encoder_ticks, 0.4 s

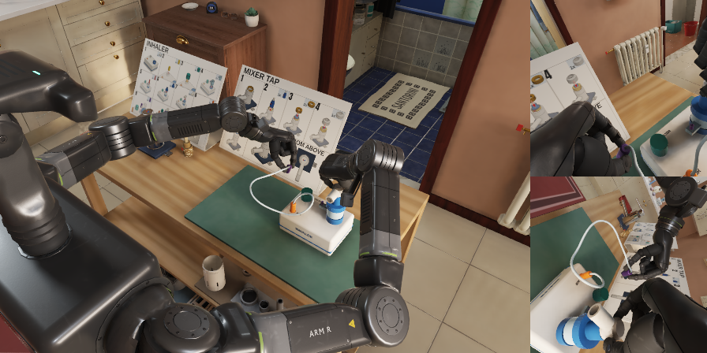R joints 64 30 -42 77 81 -77 -65, 594 -143 193, 38 2 -93, 0 100 2, 14, tips 15 24 124, 15 63 125, 7 44 63, -10 42 56, -22 42 51. L joints 74 25 -70 75 67 -52 39, 619 24 164, -5 -38 -92, -96 27 -6, 3, tips 15 -33 124, 16 -58 126, 7 -44 66, -10 -41 59, -21 -40 53. Torso joints 335. Base. Camera -96 -452 883, 59 46 -66, 61 -79 -1
2778,2391,1566,2923,2967,1172,1307,14,15,24,124,15,63,125,7,44,63,-10,42,56,-22,42,51,2888,2330,1250,2899,2809,1452,2491,3,15,-33,124,16,-58,126,7,-44,66,-10,-41,59,-21,-40,53,335,0,0,2048

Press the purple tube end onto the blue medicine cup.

2777,2391,1566,2923,2967,1172,1307,0,18,36,122,17,53,122,7,44,63,-11,42,57,-22,42,51,2844,2265,1308,2857,2853,1511,2561,0,16,-40,122,17,-52,124,7,-44,66,-10,-41,59,-21,-41,53,335,0,0,2048
